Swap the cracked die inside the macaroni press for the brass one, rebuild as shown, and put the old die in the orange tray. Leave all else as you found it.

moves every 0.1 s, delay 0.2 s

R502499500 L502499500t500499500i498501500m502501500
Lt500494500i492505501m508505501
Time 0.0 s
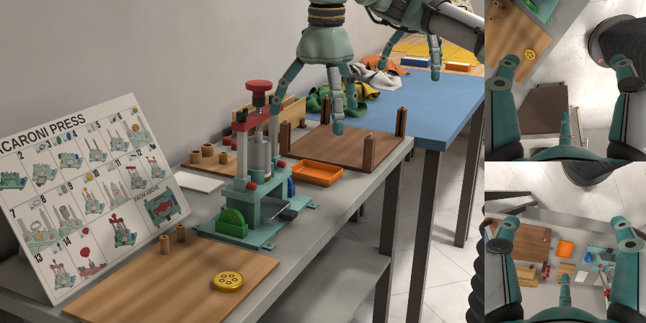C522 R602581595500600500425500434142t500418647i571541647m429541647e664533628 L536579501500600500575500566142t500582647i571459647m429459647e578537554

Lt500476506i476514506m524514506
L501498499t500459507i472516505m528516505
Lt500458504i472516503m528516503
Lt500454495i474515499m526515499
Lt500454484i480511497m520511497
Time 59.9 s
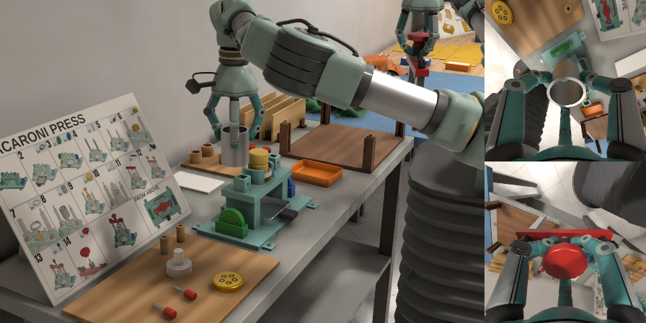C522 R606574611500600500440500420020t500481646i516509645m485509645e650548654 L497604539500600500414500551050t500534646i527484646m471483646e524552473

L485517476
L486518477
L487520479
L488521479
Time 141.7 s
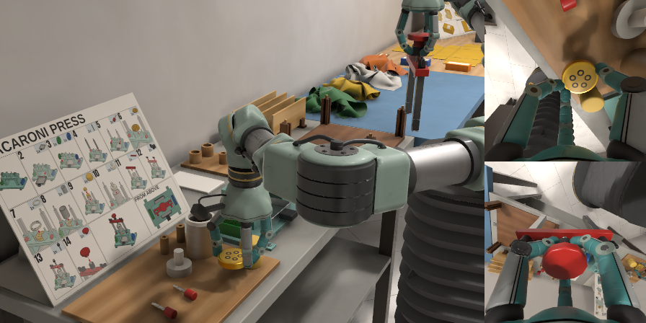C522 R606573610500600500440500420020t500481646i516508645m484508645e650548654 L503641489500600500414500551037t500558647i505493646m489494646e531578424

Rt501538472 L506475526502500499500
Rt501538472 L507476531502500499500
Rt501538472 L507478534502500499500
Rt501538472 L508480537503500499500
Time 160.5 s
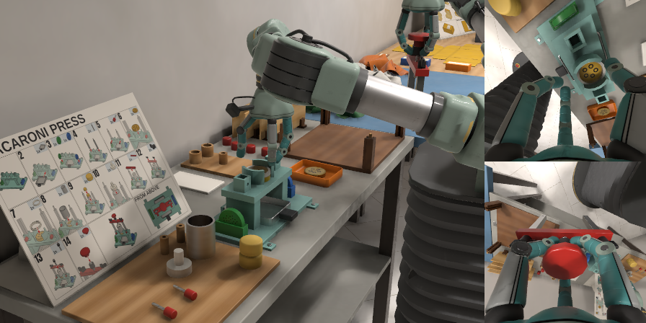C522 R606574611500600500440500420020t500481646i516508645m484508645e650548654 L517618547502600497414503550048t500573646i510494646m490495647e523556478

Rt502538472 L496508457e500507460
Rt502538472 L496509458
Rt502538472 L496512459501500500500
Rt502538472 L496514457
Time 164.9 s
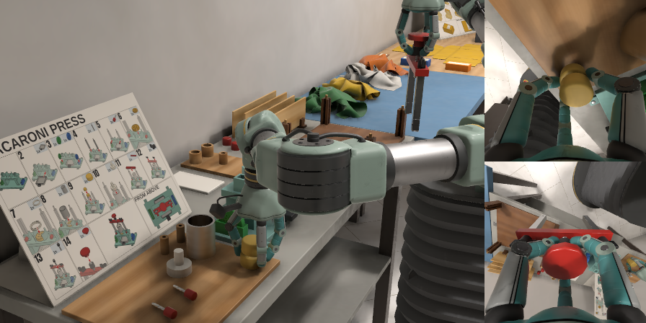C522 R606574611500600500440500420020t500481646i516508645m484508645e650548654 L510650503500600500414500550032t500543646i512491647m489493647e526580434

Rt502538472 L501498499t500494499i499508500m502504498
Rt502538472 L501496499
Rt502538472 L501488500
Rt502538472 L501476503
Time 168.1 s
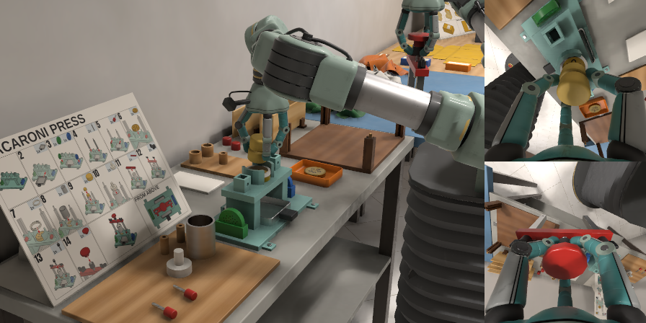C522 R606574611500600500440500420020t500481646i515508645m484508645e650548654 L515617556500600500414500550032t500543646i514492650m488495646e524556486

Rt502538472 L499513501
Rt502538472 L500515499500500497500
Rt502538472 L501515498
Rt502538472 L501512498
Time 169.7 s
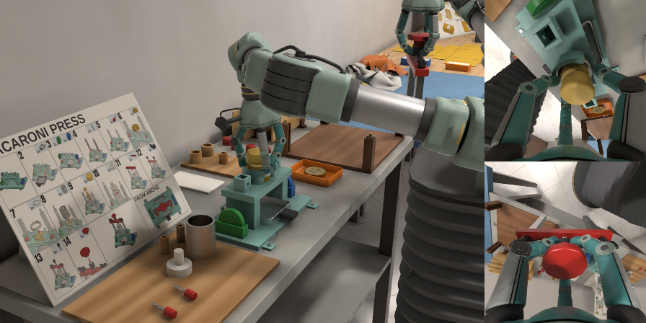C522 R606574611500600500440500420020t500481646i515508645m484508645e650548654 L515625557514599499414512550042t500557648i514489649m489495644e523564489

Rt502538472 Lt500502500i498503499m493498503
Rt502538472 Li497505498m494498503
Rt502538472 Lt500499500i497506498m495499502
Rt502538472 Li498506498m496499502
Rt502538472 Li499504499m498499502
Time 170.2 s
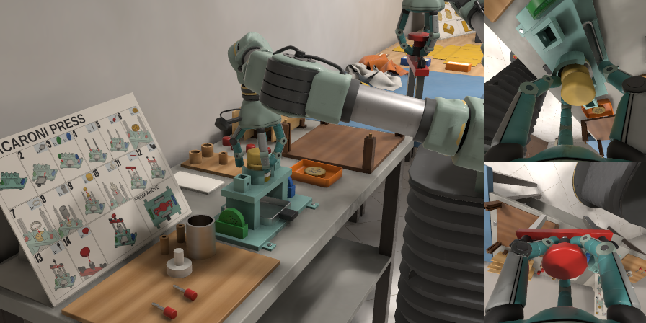C522 R606574611500600500440500420020t500481646i515508645m484508645e650548654 L515625557513599498414512550045t500564647i512493647m488495642e523564489

Rt502538472 Li501501500m499499502
Rt502538472 Li502499501m499499502
Rt502538472 Li504496502
Rt502538472 L502499498i504495502m498498502
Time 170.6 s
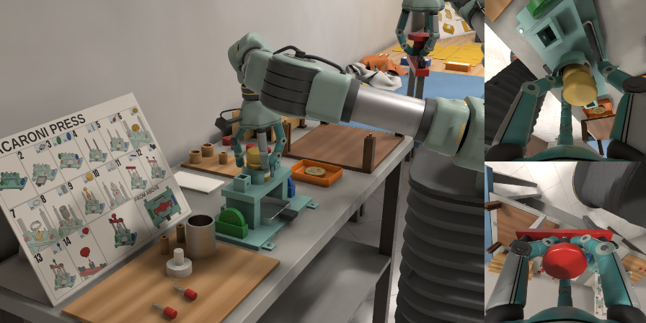C522 R606574611500600500440500420020t500481646i515508645m484508645e650548654 L515625557514599498414513550042t500563647i510496646m488496643e523564489

Rt502538472 L503498497i502496501m497497502
Rt502538472 L504492496i500499500m495496503
Rt502538472 L503482497i498501499m494495503
Rt502538472 L502473498i498502499m494496503
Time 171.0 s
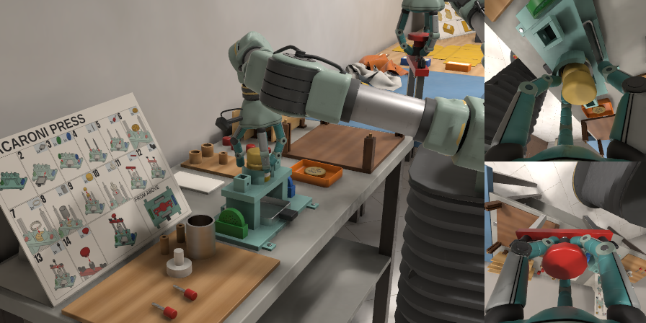C522 R606574611500600500440500420020t500481646i515508645m484508645e650548654 L515625557514599498414513550045t500563647i514491648m489496643e523563489

Rt502538472 L501468499m500500501
Rt502538472 L497474494t500499500m504501501
Rt502538472 L490484485500500501500m504501501
Rt502538472m536475465 L481497474500500502500m504501500e497499482
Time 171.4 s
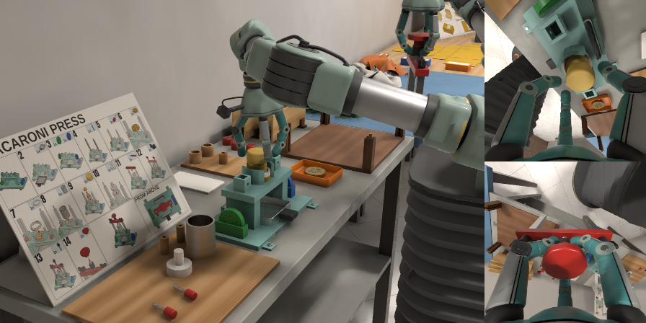C522 R606574611500600500440500420020t500481646i515508645m484508645e650548654 L516617557513599498414512550049t500563647i512492647m483491646e524559489

Rt502538472 L473506463500500503500
Rt502538472 L467511457501500504500
Rt502538472 L465514454501500504500
Rt502538472 L465516454501500505500
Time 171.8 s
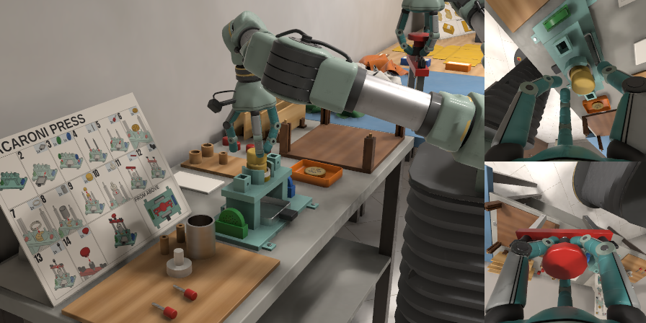C522 R606574611500600500440500420020t500481646i516508645m484508645e650548654 L509614549511599498414511550045t500562647i512493647m488493647e523557482

Rt502538472 L466518455500500505500
Rt502538472 L466519456500500505500
Rt502538472 L466520456500500504500
Rt502538472 L469520460501500504500e499518475
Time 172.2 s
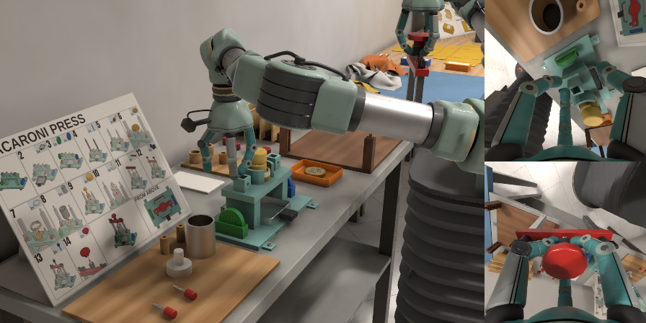C522 R606574611500600500440500420020t500481646i516508645m484508645e650548654 L496621533506600499414505550044t500562647i512493647m488493647e521563468

Rt502538472 L476518468
Rt502538472 L485513478500500502500
Rt502538472 L492507488
Rt502538472 L497503494500500501500
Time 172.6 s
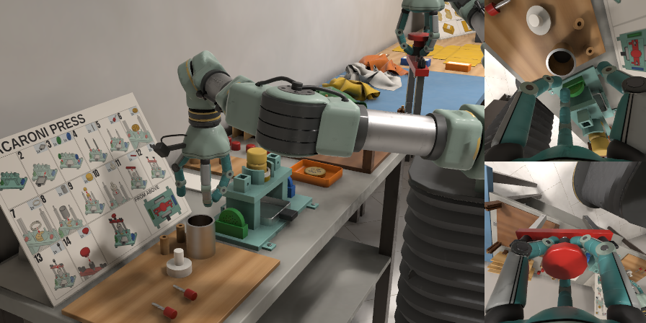C522 R606573611500600500440500420020t500481646i516508645m484508645e650548654 L484628519501600500413501550044t500562647i512493647m488493647e520569458

Rt502538472
Rt502538472
Rt502538472
Rt502538472
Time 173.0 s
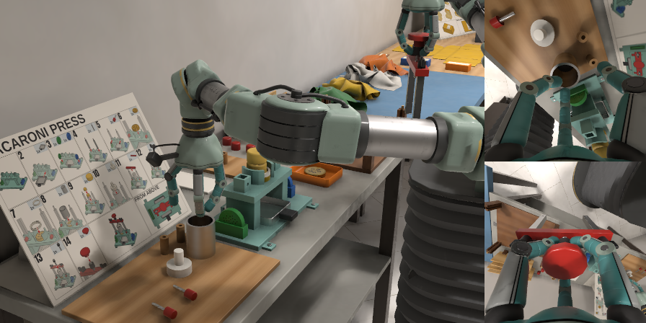C522 R606574611500600500440500420020t500481646i516508645m484508645e650548654 L482631516501600500413500550044t500562647i512493647m488493647e520571456

Rt502538472
Rt502538472 Lt500482500i526485500m474485500
Rt502538472 Lt500484500i528484500m472484500
Rt502538472
Rt502538472
Rt502538472
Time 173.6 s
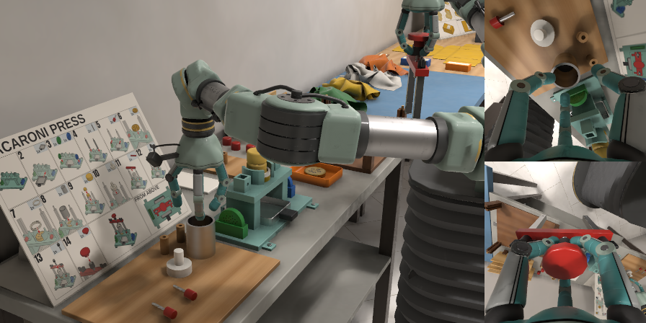C522 R606574611500600500440500420020t500481646i516508645m484508645e650548654 L482631516500600500413500550061t500550647i528483648m472483648e520571456

Rt502538472
Rt502538472
Rt502538472
Rt502538472 L501505499
Rt502538472 L500517498
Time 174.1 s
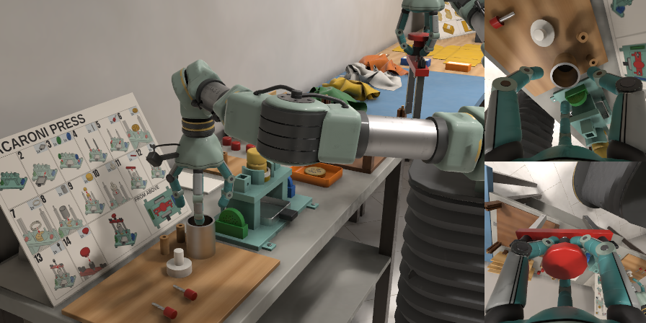C522 R606574611500600500440500420020t500481646i516508645m484508645e650548654 L482630516500600500413500550077t500547647i540477647m460477647e520571456

Rt502538472 L500526498
Rt502538472 L500528498
Rt502538472 L501521498500500501500
Rt502538472 L501511499
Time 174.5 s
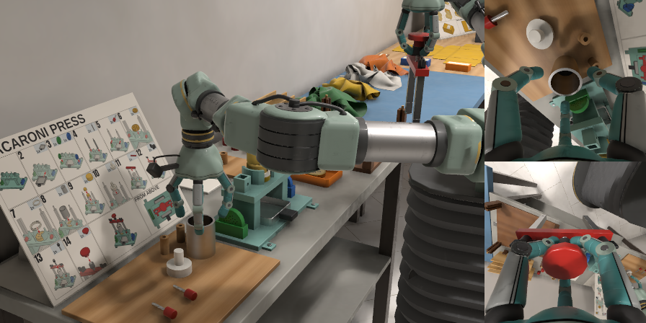C522 R606574611500600500440500420020t500481646i516508645m484508645e650548654 L482637516500600500413501550077t500547647i540477647m460477647e520575456

Rt502538472
Rt502538472 L501499499
Rt502538472
Rt502538472
Rt502538472 Lt500495500i496503500m504503500
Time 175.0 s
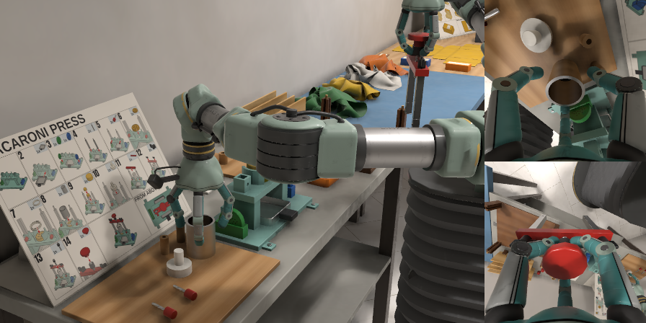C522 R606574611500600500440500420020t500481646i516508645m484508645e650548654 L482641516500600500413500550077t500547647i540477647m460477647e520578456

Rt502538472
Rt502538472 Lt500495500i496503500m504503500
Rt502538472 Lt500495500i495503500m505502500
Rt502538472 Lt500495500i495503500m505502500
Rt502538472 Lt500495500i495503500m505502500
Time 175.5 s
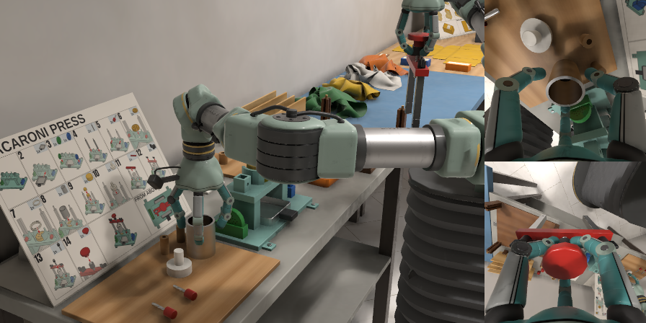C522 R606574611500600500440500420020t500481646i516508645m484508645e650548654 L482642516500600500413500550068t500542647i537479647m464479647e520578456

Rt502538472 Lt500494500i495503500m505503500
Rt502538472 Lt500494500i495503500m505503500
Rt502538472 Lt500499500i495503500m505503500
Rt502538472 Lt500495498i494503498m505503498
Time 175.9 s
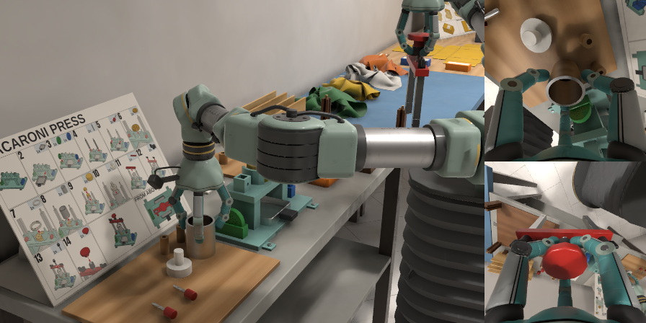C522 R606574611500600500440500420020t500481646i516508645m484508645e650548654 L482642516500600500413500550056t500536647i531482647m469482647e520578456

Rt502538472 Lt500486496i484509494m515509494
Rt502538472 Lt500478492i475514488m525515488
Rt502538472 L501497499t500476491i472516486m527516487
Rt502538472 L501495499
Rt502538472 L502485500i473516487
Rt502538472 L504470503
Rt502538472 L506460506
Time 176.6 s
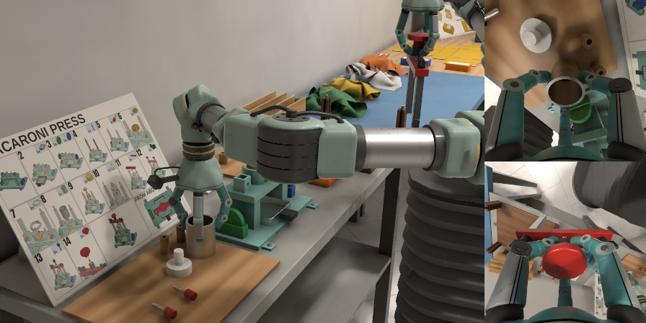C522 R606574611500600500440500420020t500481646i516508645m484508645e650548654 L482642516500600500414500550050t500533646i528483646m472483646e520578456

Rt502538472 L508458509
Rt502538472 L510462511
Rt502538472 L511466513
Rt502538472 L512469515
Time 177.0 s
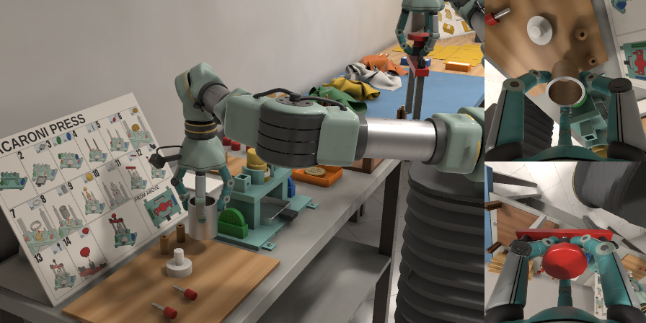C522 R606573611500600500440500420020t500481646i516508645m484508645e650548654 L483630518499600500413500550050t500533646i528483646m472483646e520571457

Rt502538472 L513471517
Rt502538472 L514473518
Rt502538472 L516475520
Rt502538472 L516476520e504482519
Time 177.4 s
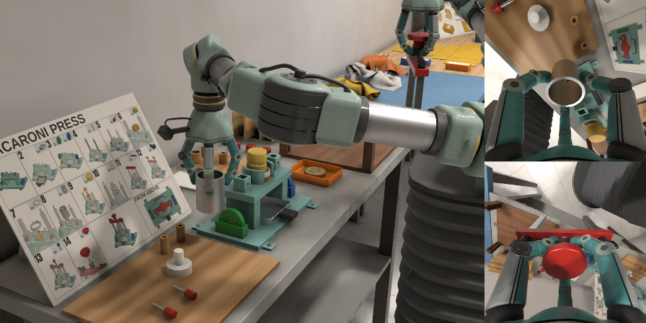C522 R606574611500600500440500420020t500481646i516508645m484508645e650548654 L487619524499600500414500550050t500533646i528483646m472483646e521564461

Rt502538472 L517477521e504482521
Rt502538472 L517477523e505483522
Rt502538472 L519478525e505484525
Rt502538472 L521478528
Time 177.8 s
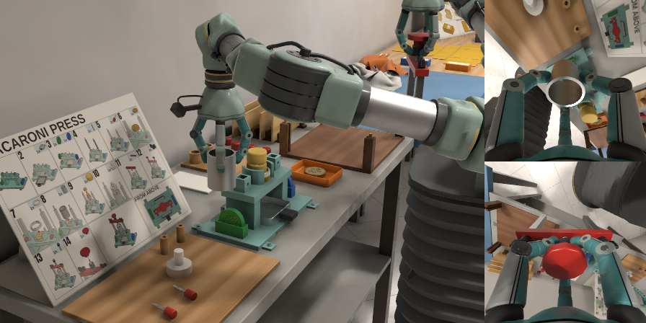C522 R606574611500600500440500420020t500481646i516508645m484508645e650548654 L492611532499600500413500550050t500533646i528483646m472483646e522557467

Rt502538472 L524478532
Rt502538472 L528479537i474517487
Rt502538472 L530482540
Rt502538472 L528488537
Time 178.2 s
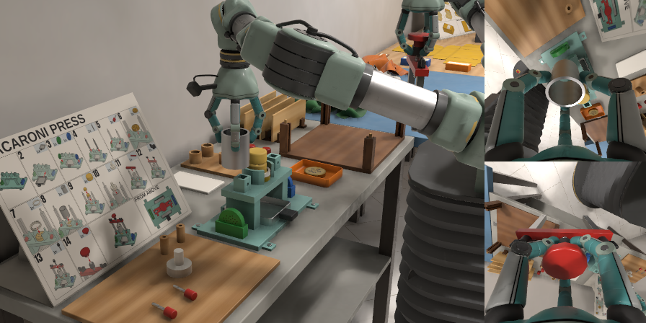C522 R606574611500600500440500420020t500481646i516508645m484508645e650548654 L500604542500600499413500550050t500533646i528483646m472483646e525551476

Rt502538472 L522496529
Rt502538472 L515502518
Rt502538472
Rt502538472
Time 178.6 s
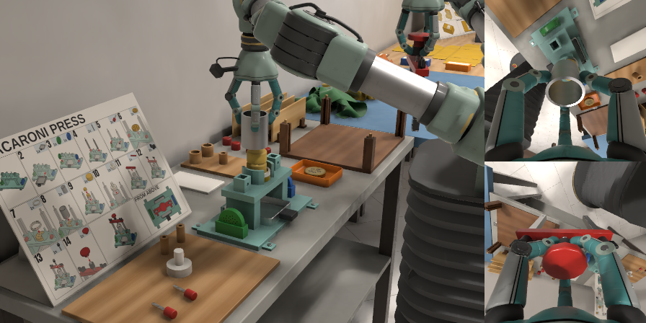C522 R606574611500600500440500420020t500481646i516508645m484508645e650548654 L510600556500600499413500550050t500533646i529484646m472483646e528547488

Rt502538472
Rt502538472
Rt502538472
Rt502538472 L500499500m526517487
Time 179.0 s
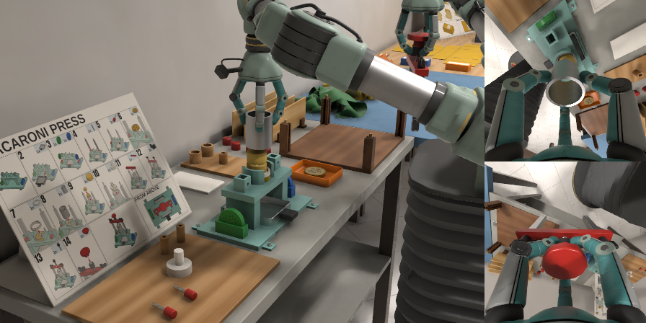C522 R606574611500600500440500420020t500481646i516508645m484508645e650548654 L511601559500600499413500550050t500533646i529484646m472483646e528547490

Rt502538472 L499503502
Rt502538472 L498507502501500500500
Rt502538472 L498509501
Rt502538472 L499509499
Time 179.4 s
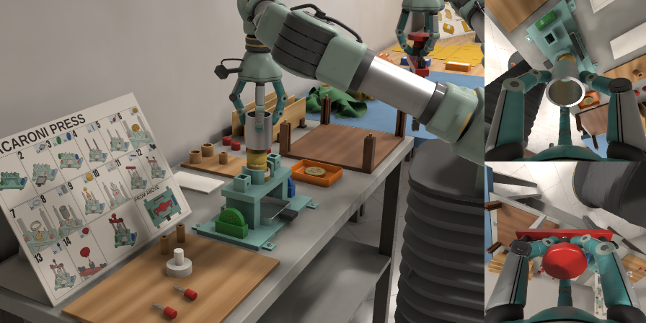C522 R606574611500600500440500420020t500481646i516508645m484508645e650548654 L511602559500600500414500550050t500533646i529484646m472483646e528548490

Rt502538472 L501510498501500500500
Rt502538472 L502510496502500499500
Rt502538472 L503510494504500498500
Rt502538472 L502509493505500497500
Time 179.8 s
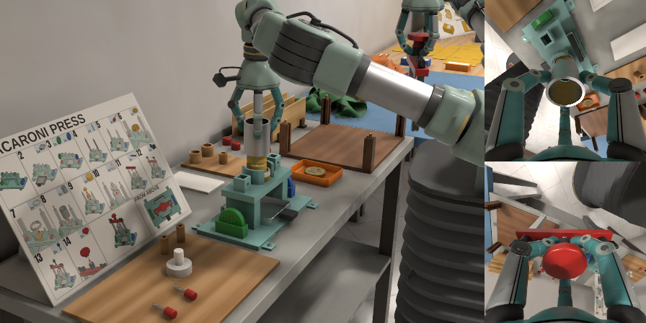C522 R606574611500600500440500420020t500481646i516508645m484508645e650548654 L510606560500600500413500550050t500533646i529484646m472483646e527551490

Rt502538472 L501507493506500497500
Rt502538472 L499506495506500497500e495510490
Rt502538472 L500506497
Rt502538472 L500504497m525518487
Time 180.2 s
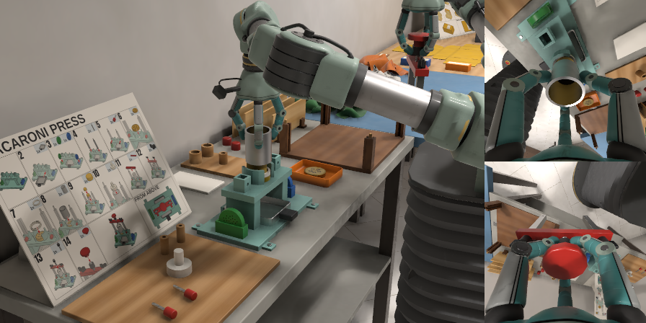C522 R606574611500600500440500420020t500481646i516508645m484508645e650548654 L510610558503600506413500550050t500533646i529484646m472483646e524555486

Rt502538472 L500501496
Rt502538472 L500499496499500501500
Rt502538472 L501499498496500502500
Rt502538472 L502500500494500503500
